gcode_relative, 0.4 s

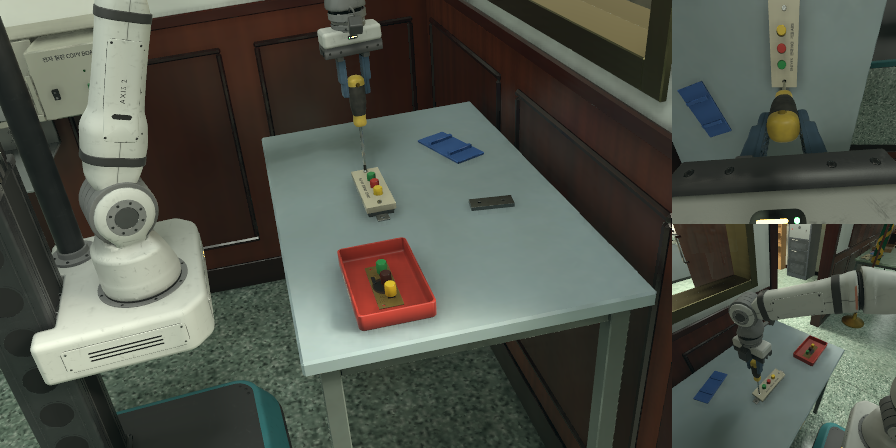R 532 127 964, 1 0 -100, -100 0 -1, 31. Base. Camera 240 -1089 1414, 15 84 -51, 96 -24 -12

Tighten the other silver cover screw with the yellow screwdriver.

G91 G1 X3.2 Y-1.7 Z-1.1 A0.4 B-0.1 C-49.8 S21.7
